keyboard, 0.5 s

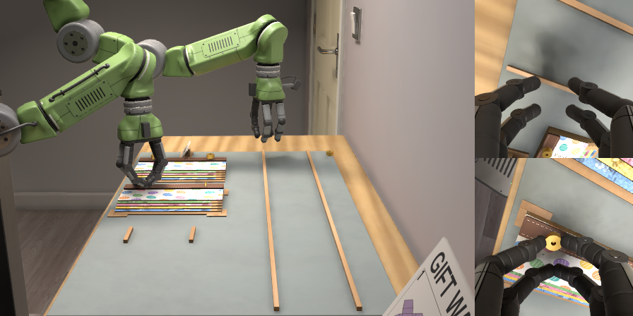R -208 441 1249, 4 100 -9, 90 0 44, 13, tips 18 -15 147, 18 14 146, -18 5 143, -18 -6 143. L 72 405 1496, 0 100 0, 33 0 -95, 30, tips 18 23 147, 18 -23 147, -18 -23 147, -18 23 146. Base. Camera 1289, 0 30 95, 100 1 0

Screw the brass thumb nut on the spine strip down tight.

R> a1 s1 e3 x13
